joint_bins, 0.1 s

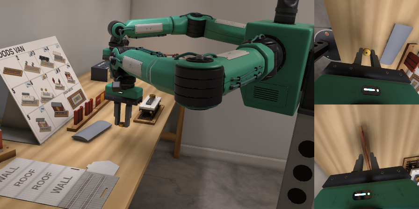R joints 96 -4 -104 47 -76 84 123, 720 72 87, 0 0 -100, -96 -29 0, 21. L joints 80 87 -84 123 87 -86 134, 425 453 55, 0 0 -100, 99 14 0, 24. Torso joints 594. Base. Camera -123 1309 463, 42 -85 -32, -88 -47 8

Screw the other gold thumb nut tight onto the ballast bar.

128 128 128 128 128 128 128 50 129 118 132 133 129 123 138 45 128 128 128 128
